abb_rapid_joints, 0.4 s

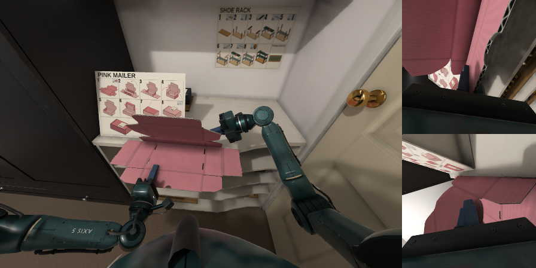R joints 34 18 -15 97 79 -84 43, 512 -62 857, 16 87 -46, -7 -45 -89, 0. L joints 51 46 -110 122 -54 -85 20, 435 141 765, 99 -12 0, 0 1 -100, 3. Torso joints 260. Base. Head -5 40. Camera 114 -7 1197, 76 -6 -64, -8 -100 0
T_ROB_R: MoveAbsJ [33.8,18.2,-14.8,96.5,79.0,-83.6,43.1], vmax, fine, tool0;
T_ROB_R: g_MoveTo 0.0;
T_ROB_L: MoveAbsJ [51.0,46.5,-110.1,122.2,-54.3,-84.8,20.4], vmax, fine, tool0;
T_ROB_L: g_MoveTo 2.8;
Set_torso [259.8];
Set_base [0.0,0.0,0.0];
Set_head [-4.6,39.9];

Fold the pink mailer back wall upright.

T_ROB_R: MoveAbsJ [35.0,18.7,-23.8,96.7,66.8,-84.6,48.4], vmax, fine, tool0;
T_ROB_L: MoveAbsJ [50.8,46.1,-109.8,121.7,-54.1,-84.9,20.7], vmax, fine, tool0;
T_ROB_L: g_MoveTo 0.1;
Set_base [0.1,-0.1,0.0];
